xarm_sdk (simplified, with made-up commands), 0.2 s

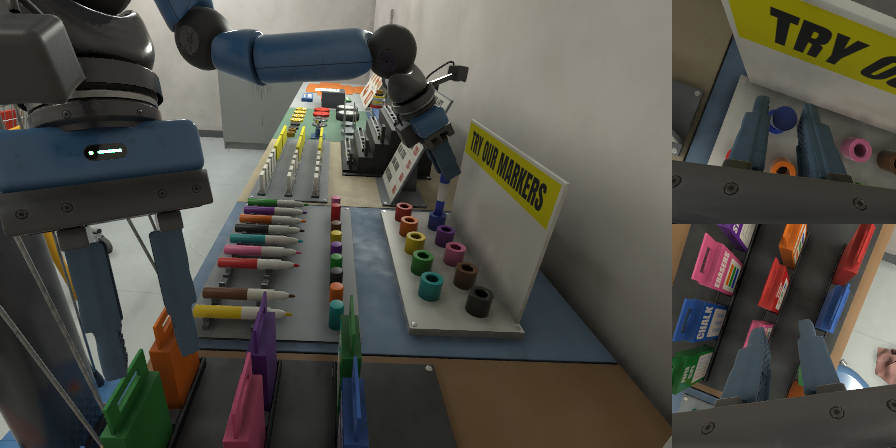R 352 -379 176, 22 -38 -90, -86 -50 0, 27. L 661 100 131, 56 10 -82, 18 -98 0, 27. Base. Camera 453 -543 346, 2 88 -47, 100 0 5
right.set_servo_cartesian([351.8, -378.7, 175.5, -179.9, -26.0, -59.8])
right.set_gripper_position(246)
left.set_servo_cartesian([661.4, 100.4, 131.2, -179.9, -34.6, 10.2])
left.set_gripper_position(243)
base.move(0.0, 0.0, 0.0)

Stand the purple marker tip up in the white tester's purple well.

right.set_servo_cartesian([352.2, -378.7, 175.0, -179.9, -26.0, -59.8])
left.set_servo_cartesian([661.7, 100.5, 130.7, -179.9, -34.5, 10.2])
